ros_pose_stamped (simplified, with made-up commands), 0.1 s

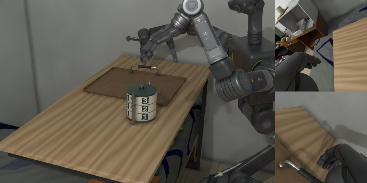R 481 -623 102, -1 -5 -100, -24 -97 5, 34, tips 15 22 124, 21 71 125, 4 72 126, -12 72 122, -27 73 109. L 525 317 424, 0 0 -100, -100 0 0, 96, tips 15 12 123, 21 -106 124, 4 -106 125, -13 -107 122, -28 -104 102. Base. Camera 709 1498 832, -8 -91 -41, -100 9 1
right_pose: {position: {x: 0.4814, y: -0.6229, z: 0.1025}, orientation: {x: 0.992, y: -0.120, z: -0.004, w: 0.025}}
right_gripper: {position: 0.0342}
right_thumb: {thumb_x: 0.0152, thumb_y: 0.0220, thumb_z: 0.1245}
right_index: {index_x: 0.0214, index_y: 0.0708, index_z: 0.1255}
right_middle: {middle_x: 0.0035, middle_y: 0.0717, middle_z: 0.1257}
right_ring: {ring_x: -0.0125, ring_y: 0.0717, ring_z: 0.1216}
right_little: {little_x: -0.0272, little_y: 0.0735, little_z: 0.1093}
left_pose: {position: {x: 0.5248, y: 0.3169, z: 0.4241}, orientation: {x: -0.706, y: 0.708, z: -0.001, w: 0.000}}
left_gripper: {position: 0.0960}
left_thumb: {thumb_x: 0.0150, thumb_y: 0.0120, thumb_z: 0.1231}
left_index: {index_x: 0.0211, index_y: -0.1057, index_z: 0.1242}
left_middle: {middle_x: 0.0040, middle_y: -0.1062, middle_z: 0.1253}
left_ring: {ring_x: -0.0125, ring_y: -0.1069, ring_z: 0.1215}
left_little: {little_x: -0.0281, little_y: -0.1044, little_z: 0.1022}
base: {forward: 0.0000, left: 0.0000, turn_left: 0.000}

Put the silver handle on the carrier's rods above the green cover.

right_pose: {position: {x: 0.4811, y: -0.6215, z: 0.1024}, orientation: {x: 0.992, y: -0.124, z: -0.005, w: 0.025}}
right_gripper: {position: 0.0338}
right_thumb: {thumb_x: 0.0153, thumb_y: 0.0219, thumb_z: 0.1245}
right_middle: {middle_x: 0.0036, middle_y: 0.0723, middle_z: 0.1257}
right_ring: {ring_x: -0.0124, ring_y: 0.0714, ring_z: 0.1216}
right_little: {little_x: -0.0272, little_y: 0.0728, little_z: 0.1092}
left_pose: {position: {x: 0.5246, y: 0.3169, z: 0.4241}, orientation: {x: -0.706, y: 0.708, z: -0.001, w: 0.000}}
base: {forward: 0.0000, left: 0.0002, turn_left: 0.000}
